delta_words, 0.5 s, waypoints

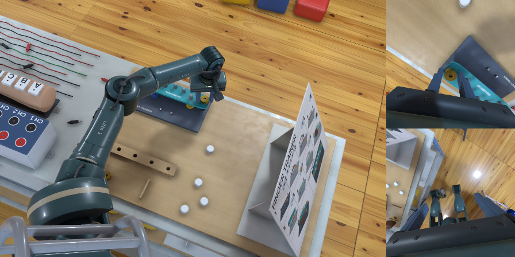R 173 890 64, 0 100 0, 31 0 -95, 110. L 114 1133 769, 0 100 1, -99 0 -11, 35. Base. Camera 1217, 6 87 50, 100 -7 0

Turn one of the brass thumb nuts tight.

R right 0 L right 0 ccw 63 B500500500
